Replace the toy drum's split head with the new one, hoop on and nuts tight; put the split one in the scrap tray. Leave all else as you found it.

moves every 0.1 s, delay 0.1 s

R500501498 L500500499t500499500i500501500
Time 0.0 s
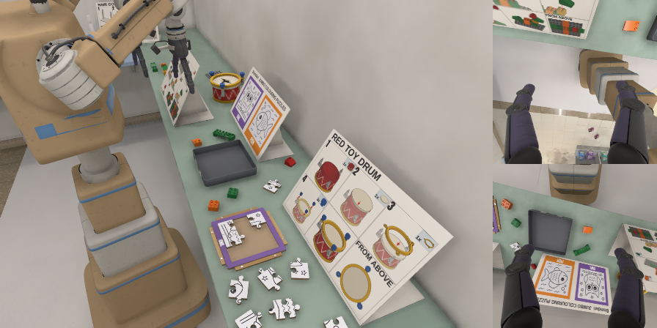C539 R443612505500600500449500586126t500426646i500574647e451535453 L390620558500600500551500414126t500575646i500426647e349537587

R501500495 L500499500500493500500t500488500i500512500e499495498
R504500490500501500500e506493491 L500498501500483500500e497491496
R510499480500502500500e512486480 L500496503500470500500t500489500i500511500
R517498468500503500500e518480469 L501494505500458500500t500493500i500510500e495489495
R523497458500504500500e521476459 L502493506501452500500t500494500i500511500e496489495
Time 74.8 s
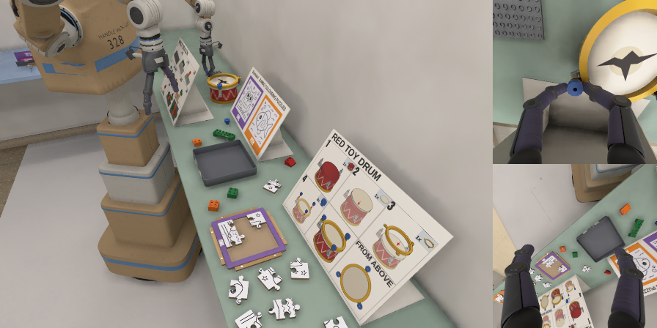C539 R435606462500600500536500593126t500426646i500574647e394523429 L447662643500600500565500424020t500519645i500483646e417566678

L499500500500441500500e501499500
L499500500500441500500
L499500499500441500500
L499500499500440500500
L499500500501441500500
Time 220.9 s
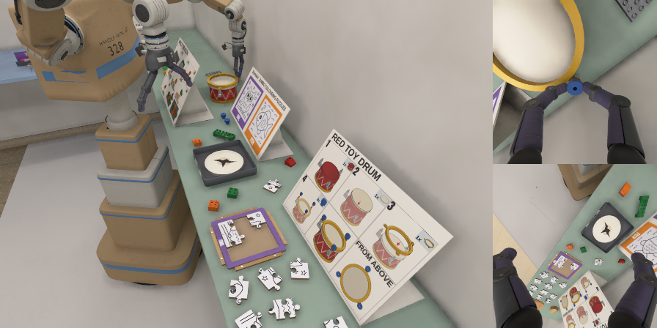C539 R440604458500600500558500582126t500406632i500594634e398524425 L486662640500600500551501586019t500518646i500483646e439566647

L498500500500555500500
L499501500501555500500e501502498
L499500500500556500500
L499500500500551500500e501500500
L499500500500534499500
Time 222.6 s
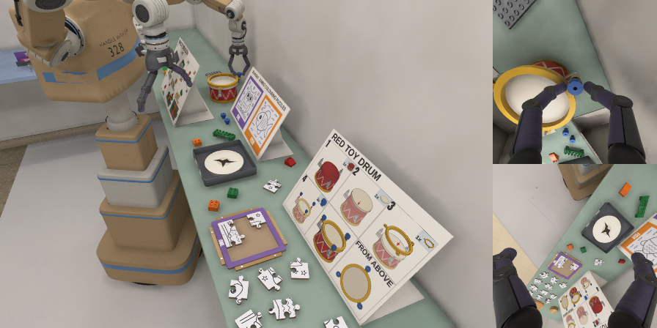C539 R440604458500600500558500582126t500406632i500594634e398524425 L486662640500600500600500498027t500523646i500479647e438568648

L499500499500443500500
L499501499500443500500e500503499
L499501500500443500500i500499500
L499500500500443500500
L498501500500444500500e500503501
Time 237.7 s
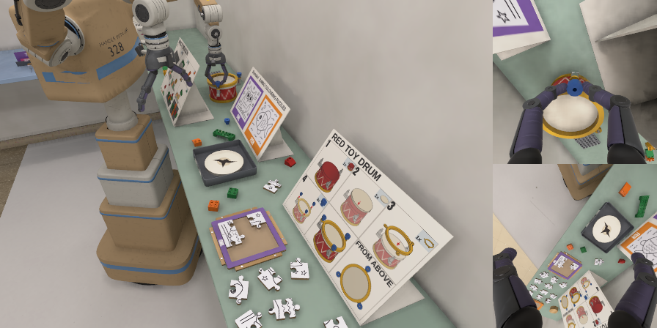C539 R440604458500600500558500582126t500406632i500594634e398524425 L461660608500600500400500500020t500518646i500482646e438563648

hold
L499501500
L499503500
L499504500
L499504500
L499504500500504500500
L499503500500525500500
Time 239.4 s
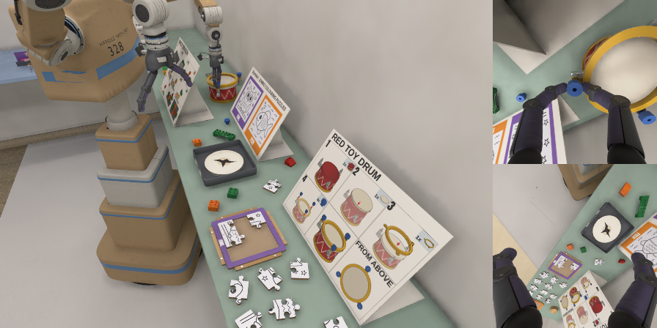C539 R440604458500600500558500582126t500406632i500594634e398524425 L461662608500600500541500591020t500518646i500482646e438563647

L498501500500561500500
L498501500500562499500e500499500
L499501500500560500500
L499501500500561500500
L499501500500562500500e500502500
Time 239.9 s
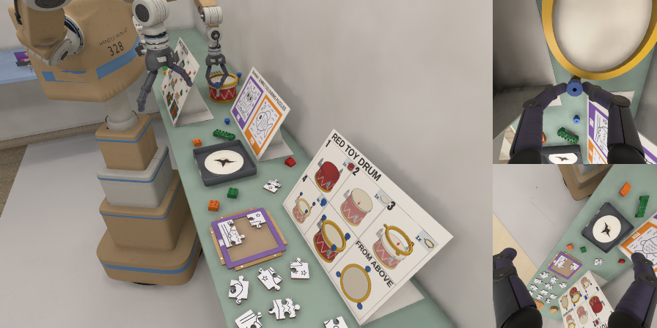C539 R440604458500600500558500582126t500406632i500594634e398524425 L461662608500600500599500517020t500518646i500482646e438562647

L499501500500561499500
L499501500500562499500
L499501500500562500500e500500500
L500501500500561500500
L500501500500560500500
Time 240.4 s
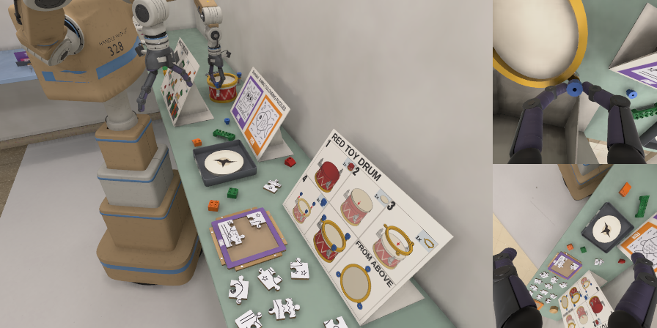C539 R440604458500600500558500582126t500406632i500594634e398524425 L461662608500600500558500418020t500518646i500482646e438562647

L500501500500562500500e500501501
L499501500500561500500
L499501501500557500500
L499501501500537500500
hold
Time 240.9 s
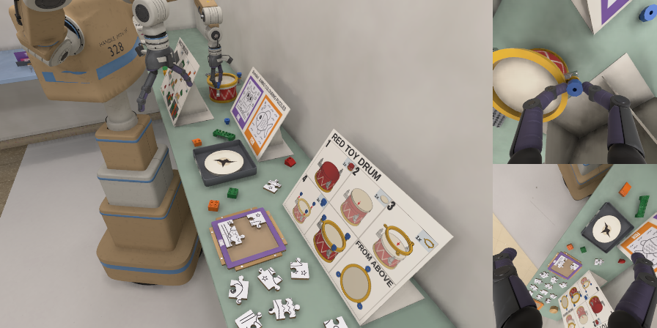C539 R440604458500600500558500582126t500406632i500594634e398524425 L461662608500600500449500414020t500518646i500482646e439562647

L499501500500502500500t500487495i500517494
hold
Lt500490496i500513496
Lt500497499i500505499
Lt500501500i500499500
Lt500503500i500497500
L499501500500495500500t500504500i500496500
L499500500500476500500e500499500
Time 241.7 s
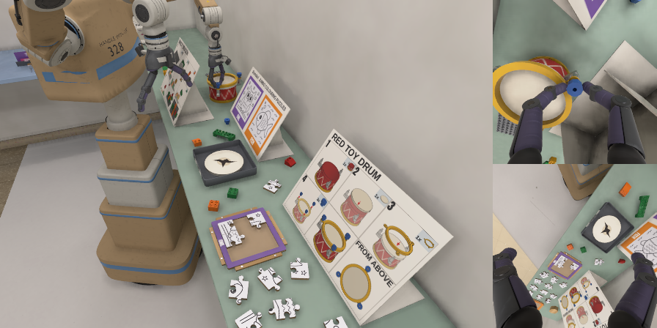C539 R440604458500600500558500582126t500406632i500594634e398524425 L461662608500600500445500416024t500521646i500480646e439562647

L499499500500456500500t500503500
L499499500500446500500i500498500
L499500501500443500500
L499501500500443499500t500501500
L499501500500443500500e499504502
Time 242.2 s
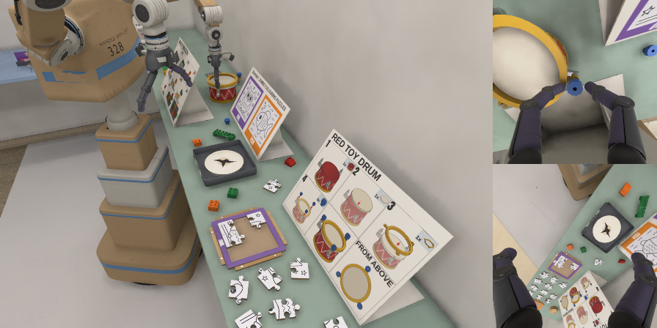C539 R440604458500600500558500582126t500406632i500594634e398524425 L461661608500600500516500401031t500524646i500477646e438564648

L499501500500443500500
L499500500500443500500
L499501500500442500500
L499501500500442500500
L499501499500442500500e500502500
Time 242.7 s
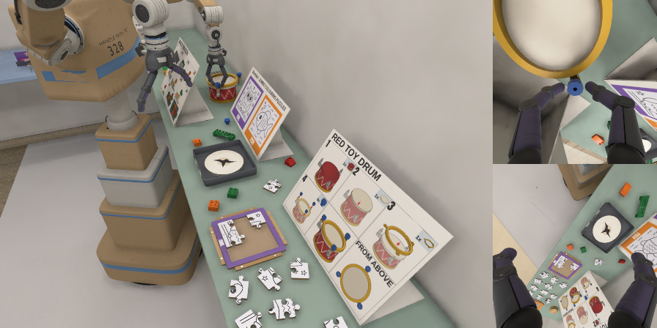C539 R440604458500600500558500582126t500406632i500594634e398524425 L461661609500600500593500463032t500525646i500476646e437567649

L499500500500442500500
L499500500500442500500
L499501500500443501500
L499501500500442501500
L499501500500443500500e501497499
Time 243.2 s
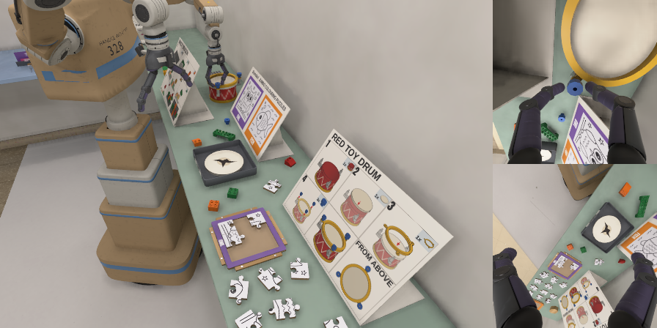C539 R440604458500600500558500582126t500406632i500594634e398524425 L461661608500600500579500562032t500525646i500476646e437570650

L499501500500443500500
L499500500500443500500
L499500500500442500500e500501500
L499501501500441500500e501494499
L500501500500442500500
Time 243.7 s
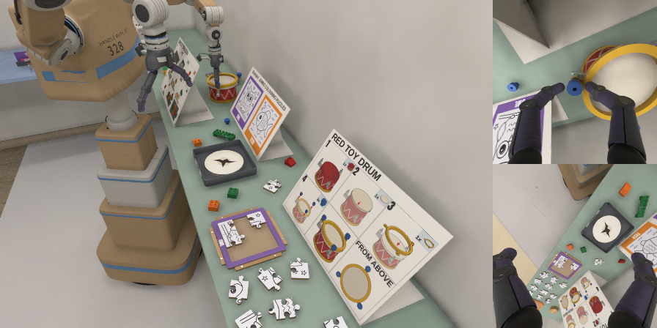C539 R440604458500600500558500582126t500406632i500594634e398524425 L461661608500600500487500599032t500525646i500476646e437570650

L499501500500444500500
L499501500500443500500e500500500
L499501500500443500500e502496498
L499501500500443500500
L499502500500447500500
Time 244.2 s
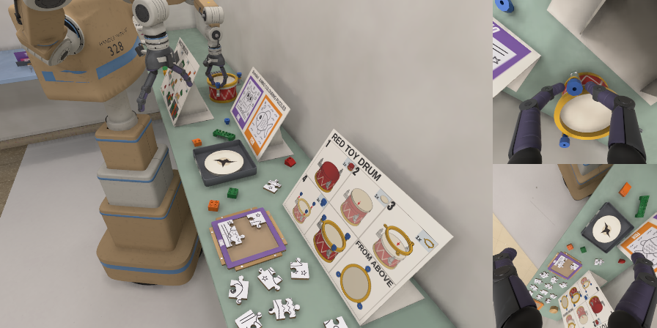C539 R440604458500600500558500582126t500406632i500594634e398524425 L461662608500600500404500529032t500525646i500476646e437570650

L499502500500466500500
L499501500500486500500
hold
hold
Lt500496500i500505500
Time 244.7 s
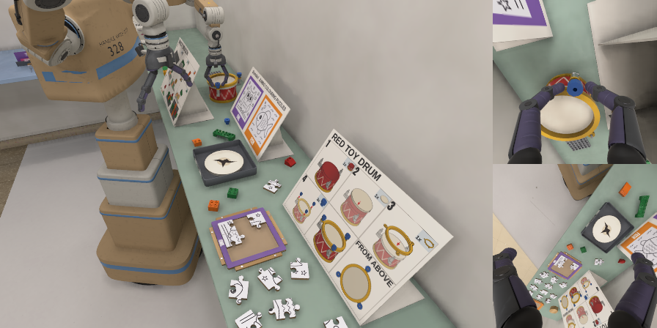C539 R440604458500600500558500582126t500406632i500594634e398524425 L461662608500600500401500488032t500525646i500476646e437571650

L499500500
L499500500500501500500t500496500
Lt500496500i500505500
L499501500500501500500t500496500
L499501500500505499500t500499500i500503499
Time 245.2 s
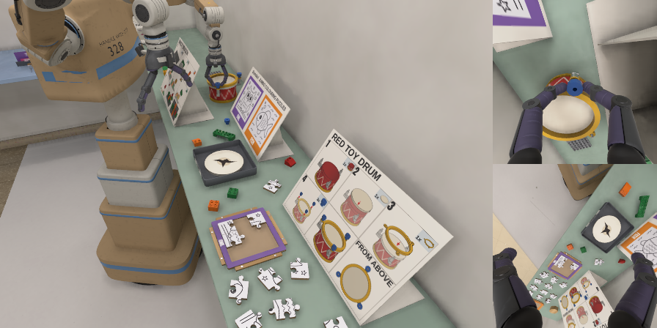C539 R440604458500600500558500582126t500406632i500594634e398524425 L461662608500600500401500489022t500520646i500481647e437571650

L499501500500524499500t500494498i500510496e501494499
L499501500500544500500t500489496i500517493
L499501500500555500500t500487495i500519492
L499500500500557500500t500487495i500519493
L499500500500558500500
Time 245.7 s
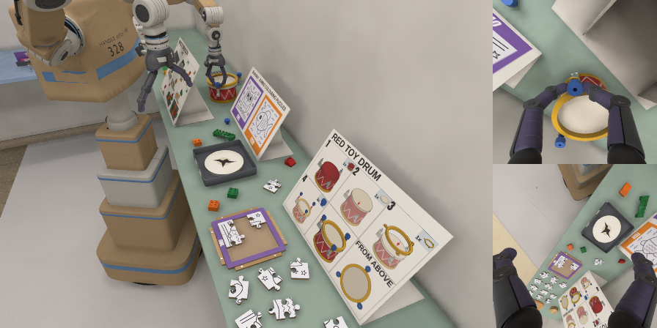C539 R440604458500600500558500582126t500406632i500594634e398524425 L461662608500600500414500550020t500519646i500482646e437569649

L499500500500558500500e502493498
L499500500500558500500
L499500500500557500500e502491497
L499501500500558500500
L499500500500558499500
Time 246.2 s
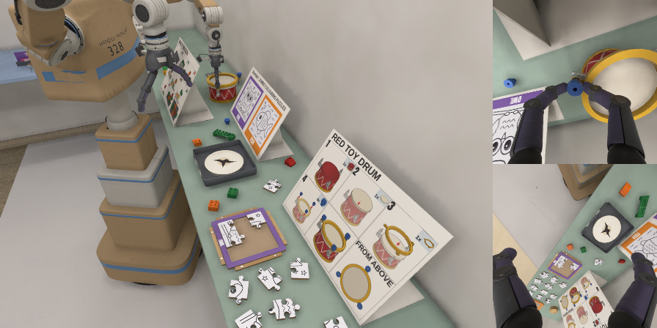C539 R440604458500600500558500582126t500406632i500594634e398524425 L461662608500600500500500600020t500519646i500482646e438566649

L499500500500558499500
L499500500500558500500e502491496
L499501500501558500500
L499500500500559500500
L499500500500558500500e500501500
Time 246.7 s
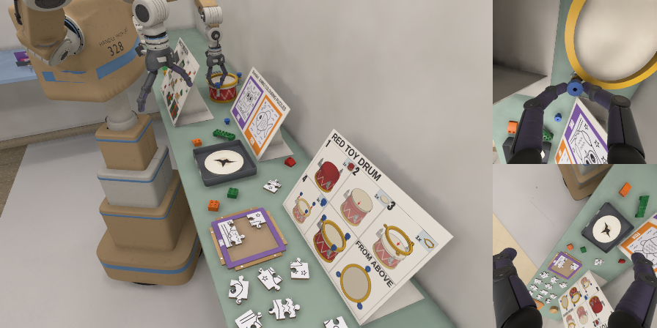C539 R440604458500600500558500582126t500406632i500594634e398524425 L461662608500600500587500550020t500519646i500483646e438563647

L499500501500557499500
L499501500500558499500
L499501500500558500500
L499500500500559500500e500499500
L499500500500558500500
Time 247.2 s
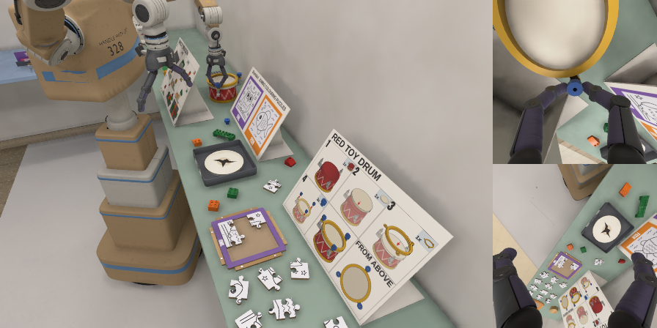C539 R440604458500600500558500582126t500406632i500594634e398524425 L461662608500600500587500450020t500519646i500482646e439562647

L499501500500557500500e500501501
L500500500500557499500
L499500500500558499500
L499500500500558500500e500501500
L499500500500557500500
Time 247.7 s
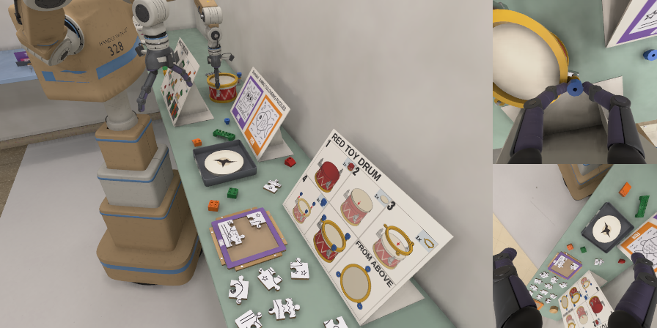C539 R440604458500600500558500582126t500406632i500594634e398524425 L461662608500600500490500401020t500519646i500482646e439562647

L499501500500553500500
L499501500500535500500
L499500501500514500500
hold
hold
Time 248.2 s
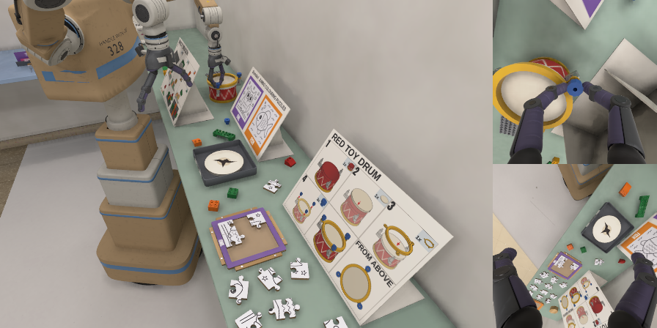C539 R440604458500600500558500582126t500406632i500594634e398524425 L461662608500600500442500418020t500519646i500483646e439562646

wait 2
Lt500493498i500509497
Lt500499500i500501500
Lt500502500i500498500
L499500500500495500500t500504500i500496500
L499499500500476500500t500504500i500496500
L499499500500456500500
L499499500500445500500i500497500
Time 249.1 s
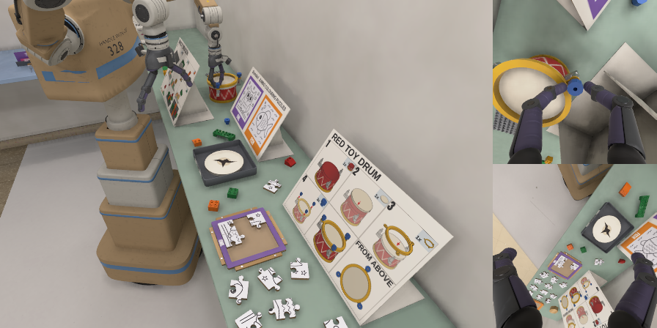C539 R440604458500600500558500582126t500406632i500594634e398524425 L461661609500600500463500407028t500524646i500479647e438563647

L499500500500443500500
L499501500500442500500i500498500
L499501500500443500500
L499501499500442500500e500503501
L499501500500442500500
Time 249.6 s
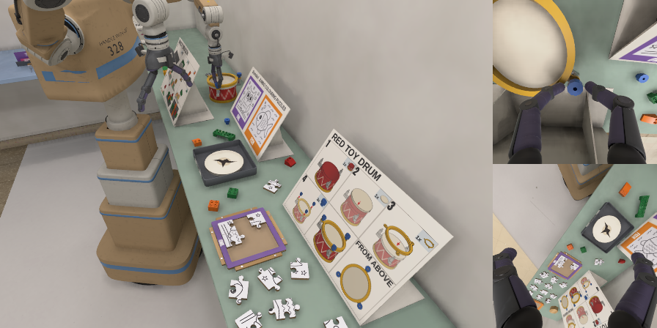C539 R440604458500600500558500582126t500406632i500594634e398524425 L461661608500600500552500414032t500524646i500476647e437566649

L499501500500443500500
L499501500500442500500
L499501500501443500500
L499500500500442500500e501503500
L499500500500442500500
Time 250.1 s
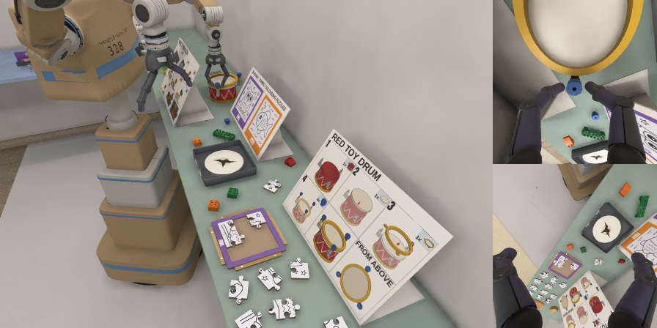C539 R440604458500600500558500582126t500406632i500594634e398524425 L461661608500600500600500502032t500524646i500476647e437569650

L499500500500442500500
L499501500500442500500e502497498
L499501500500442500500
L499500500500442500500
L499501500500442500500e501500499
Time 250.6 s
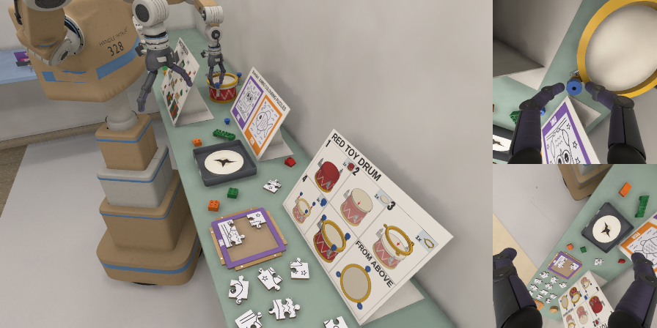C539 R440604458500600500558500582126t500406632i500594634e398524425 L461661608500600500549500587032t500524646i500476647e437569650

L499501500500442500500e502495498
L499501500500442500500
L499501500500441500500
L499501500500442500500e501498499
L499501500500442500500
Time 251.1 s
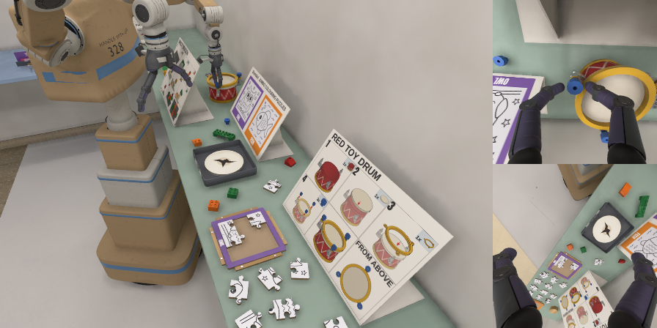C539 R440604458500600500558500582126t500406632i500594634e398524425 L461661608500600500449500586032t500524646i500476647e437570650

L499501500500443500500e500499500
L499502500499442500500
L499502500500446499500
L499501501500466500500
L499501500500487500500
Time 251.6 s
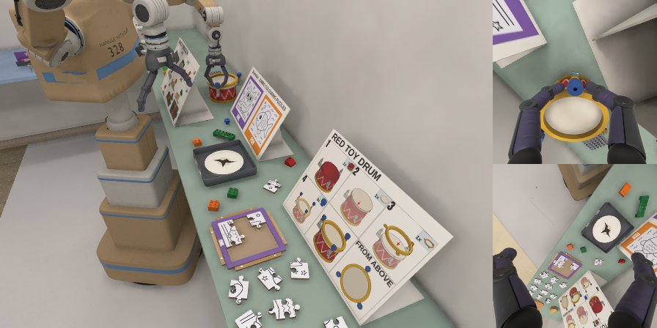C539 R440604458500600500558500582126t500406632i500594634e398524425 L461662608500600500400500500032t500524646i500476647e437571650

hold
hold
L499500500t500494500i500505500
L499500500500501500500
Lt500494500i500505500
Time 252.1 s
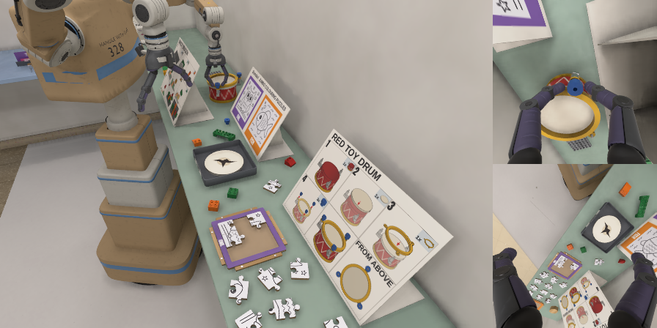C539 R440604458500600500558500582126t500406632i500594634e398524425 L461662608500600500401500489025t500521646i500479647e437571650

L499500500500501500500t500500499i500505500
Lt500496498i500505498
L499501500500505499500t500491496i500512495
L499501500500524500500t500485495i500518492
L499500500500544500500i500518493e500493499
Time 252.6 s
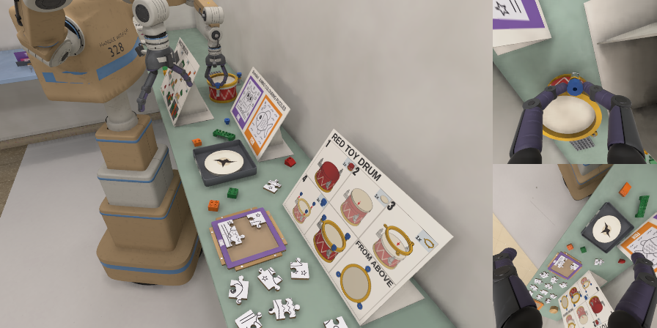C539 R440604458500600500558500582126t500406632i500594634e398524425 L461662608500600500400500497021t500519646i500481646e437571650

L499500500500555500500
L499500500500558500500
L499501500500558500500i500518493
L499500500500557500500e502493498
L499500500500558500500
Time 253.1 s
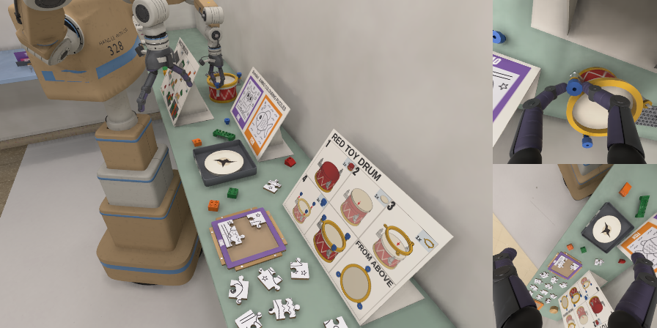C539 R440604458500600500558500582126t500406632i500594634e398524425 L461662608500600500442500582020t500518646i500481646e437569649

L499500500500557500500
L499500500500558500500e502492499
L499500500500558500500
L499500500500558500500
L499501500500558500500e502492496
